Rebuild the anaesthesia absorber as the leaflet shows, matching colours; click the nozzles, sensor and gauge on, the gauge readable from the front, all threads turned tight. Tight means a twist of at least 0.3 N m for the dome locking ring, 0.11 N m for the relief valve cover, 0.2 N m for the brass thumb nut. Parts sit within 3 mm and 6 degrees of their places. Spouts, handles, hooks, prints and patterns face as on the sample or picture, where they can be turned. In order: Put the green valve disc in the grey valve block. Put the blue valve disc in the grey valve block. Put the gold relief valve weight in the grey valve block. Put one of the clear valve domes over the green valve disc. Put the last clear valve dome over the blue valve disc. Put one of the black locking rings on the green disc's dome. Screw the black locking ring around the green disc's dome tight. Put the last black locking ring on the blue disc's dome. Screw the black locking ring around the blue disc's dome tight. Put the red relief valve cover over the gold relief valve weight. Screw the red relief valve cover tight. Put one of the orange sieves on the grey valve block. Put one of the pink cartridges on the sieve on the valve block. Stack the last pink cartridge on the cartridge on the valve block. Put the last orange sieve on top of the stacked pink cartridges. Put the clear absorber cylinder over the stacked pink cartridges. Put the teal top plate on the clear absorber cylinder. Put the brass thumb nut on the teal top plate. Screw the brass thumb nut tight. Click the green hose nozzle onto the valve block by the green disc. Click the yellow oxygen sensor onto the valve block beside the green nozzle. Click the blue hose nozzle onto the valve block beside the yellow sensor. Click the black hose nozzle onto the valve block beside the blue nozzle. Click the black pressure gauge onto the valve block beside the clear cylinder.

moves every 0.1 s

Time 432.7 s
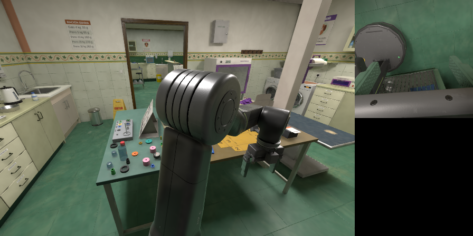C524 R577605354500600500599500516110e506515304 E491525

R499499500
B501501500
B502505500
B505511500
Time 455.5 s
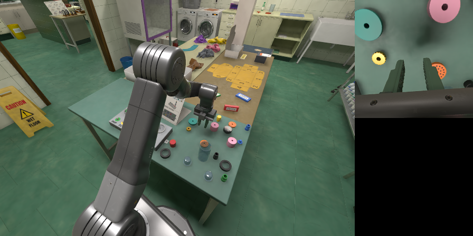C545 R534653391499600500586501448029e489537335 E448545

R550502483500506499500
R550502483500506499500
R550502483500507499500
R551502484500507499500
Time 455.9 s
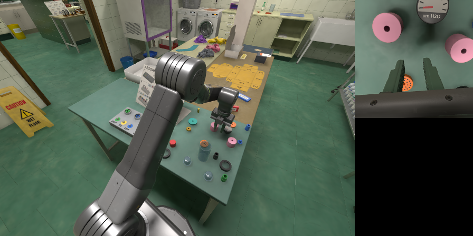C545 R556654383500600500581500441029e501542333 E448545

R551502484500506500500
R550504484500506500500
R546508485500506499500
R540512487500505499500
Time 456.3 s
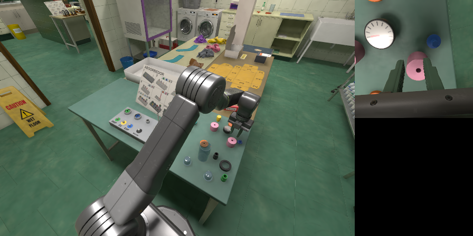C545 R578656377499600500575500433029e514551331 E448545

R528514491500504500500
R516513494500503500500
R506508497
hold
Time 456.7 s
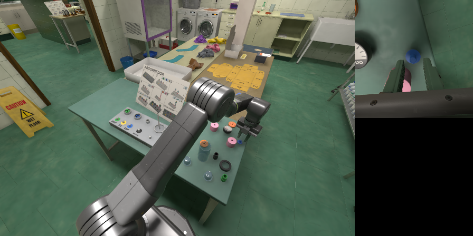C545 R589662373499600500571501429029e520558331 E448545

hold
hold
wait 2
R498499501
R497499501
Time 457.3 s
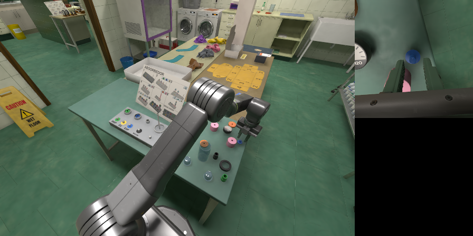C545 R589662373500600500571500429029e520558331 E448545

R497499501
hold
hold
R499505499
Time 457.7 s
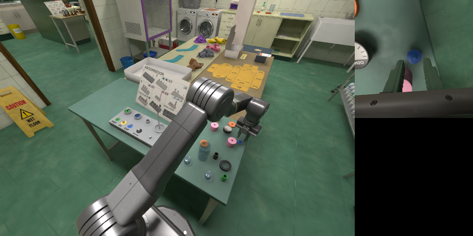C545 R589662373500600500571500429029e519558331 E448545

R499511499
R498515500
R499513500
R499507500
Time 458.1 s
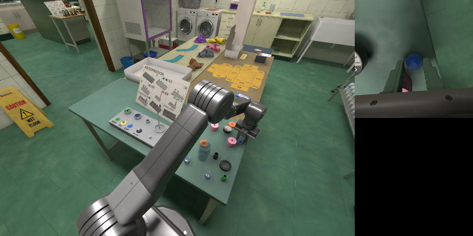C545 R589667373500600500571500429029e521561332 E448545

hold
hold
R498499500500500499479
hold
